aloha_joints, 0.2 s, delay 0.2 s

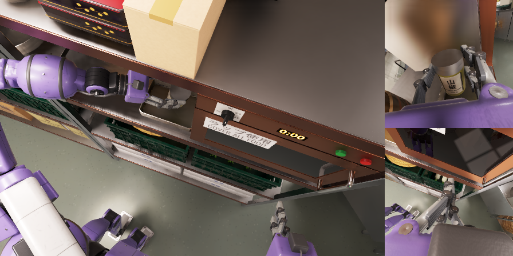R joints 27 88 50 98 102 -103 -2, 443 -456 192, 66 29 -69, 40 -92 0, 0. L joints 142 77 -114 114 -62 6 -12, 612 -10 145, 56 -77 -31, -83 -52 -20, 67. Torso joints 512. Camera 286 -234 912, 31 14 -94, 55 -83 6
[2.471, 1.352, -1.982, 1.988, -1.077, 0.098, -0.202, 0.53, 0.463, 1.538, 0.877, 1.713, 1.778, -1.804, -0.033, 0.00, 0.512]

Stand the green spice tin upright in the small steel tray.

[2.667, 1.156, -2.338, 1.995, -0.809, -0.284, -0.136, 0.45, 0.464, 1.539, 0.877, 1.715, 1.779, -1.803, -0.031, 0.00, 0.512]
